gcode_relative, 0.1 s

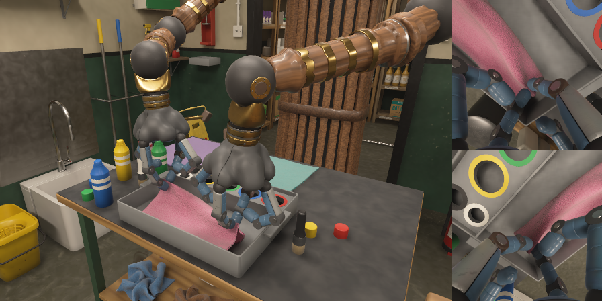R 746 -96 82, 0 12 -99, 100 0 0, 1, tips 0 1 172, 34 0 132, 1 21 181, -34 0 132. L 792 115 66, 0 -12 -99, -100 1 0, 0, tips 0 16 182, 35 0 132, 0 -3 172, -34 0 132. Base. Camera 1231 398 428, -77 -52 -37, -56 83 0

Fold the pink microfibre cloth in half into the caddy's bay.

T1 G91 G1 X-3.6 Y0.1 Z-3.2 A0.0 B0.0 C0.0 S0.0
T2 G91 G1 X-2.5 Y-0.2 Z-2.3
